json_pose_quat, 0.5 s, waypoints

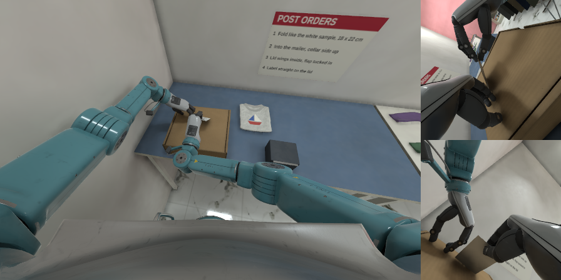R 546 62 153, 84 -15 -53, 51 -16 85, 0, tips 14 41 124, 17 50 125, 4 51 125. L 632 134 96, 36 -10 -93, 14 99 -5, 27, tips 15 -26 125, 21 -70 125, 4 -67 125. Base. Camera 116 1 620, 56 1 -83, 1 -100 0
{"right": {"position": [0.546, 0.062, 0.153], "rotation": [0.362, 0.688, 0.538, 0.325], "gripper": 0.000, "thumb": [0.014, 0.041, 0.124], "index": [0.017, 0.050, 0.125], "middle": [0.004, 0.051, 0.125]}, "left": {"position": [0.632, 0.134, 0.096], "rotation": [0.188, 0.065, 0.979, -0.037], "gripper": 0.027, "thumb": [0.015, -0.026, 0.125], "index": [0.021, -0.070, 0.125], "middle": [0.004, -0.067, 0.125]}, "base": [0.000, 0.000, 0.000]}

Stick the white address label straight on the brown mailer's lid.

{"right": {"position": [0.550, 0.061, 0.155], "rotation": [0.364, 0.687, 0.536, 0.328], "thumb": [0.017, 0.059, 0.116], "index": [0.020, 0.036, 0.118], "middle": [0.005, 0.047, 0.123]}, "left": {"position": [0.631, 0.135, 0.091], "rotation": [0.185, 0.064, 0.980, -0.039], "gripper": 0.026, "thumb": [0.018, -0.026, 0.125], "index": [0.021, -0.068, 0.125]}}
